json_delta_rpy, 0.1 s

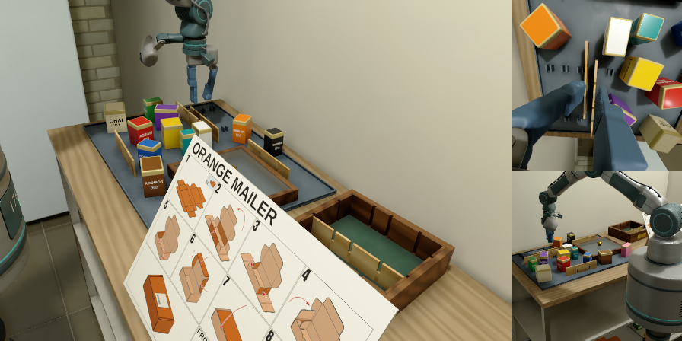R 643 310 121, -1 -1 -100, -100 8 1, 20. Base. Camera 308 -796 565, 38 77 -51, 91 -42 4

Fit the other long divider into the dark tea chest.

{"arm": {"position": {"x": -3.7, "y": 23.6, "z": -0.5}, "rotation": {"roll": 0.1, "pitch": 0.0, "yaw": 3.1}}}
